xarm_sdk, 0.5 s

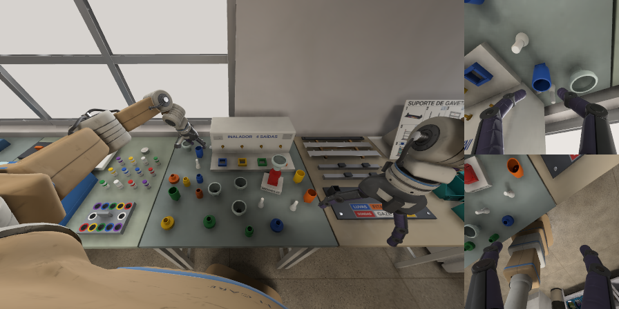R 337 -197 236, -10 3 -100, -27 -96 0, 126, tips 0 -74 146, 0 74 147. L 576 403 88, 37 -3 -93, 9 100 0, 52, tips 0 34 146, 0 -34 147. Base. Head 21 45. Camera 94 30 616, 65 25 -72, 36 -93 0
right.set_servo_cartesian([336.5, -196.6, 236.1, 179.9, 5.7, -15.5])
right.set_gripper_position(850)
right.move_thumb(0.0, -74.5, 146.1)
right.move_index(0.0, 73.7, 146.7)
left.set_servo_cartesian([575.6, 402.8, 88.3, -180.0, 21.9, 174.8])
left.set_gripper_position(347)
left.move_thumb(0.0, 34.2, 145.8)
left.move_index(0.0, -33.9, 146.8)
base.move(0.0, 0.0, 0.0)
head.move(20.9, 45.5)

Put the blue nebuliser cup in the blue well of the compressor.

right.set_servo_cartesian([336.7, -196.6, 236.1, 179.9, 5.7, -15.5])
right.move_thumb(0.0, -74.4, 146.1)
right.move_index(0.0, 73.6, 146.8)
left.set_servo_cartesian([576.3, 404.7, 60.8, -180.0, 21.9, 174.8])
left.set_gripper_position(282)
left.move_thumb(0.0, 30.5, 145.8)
left.move_index(0.0, -30.5, 146.8)
base.move(0.1, 0.0, 0.0)
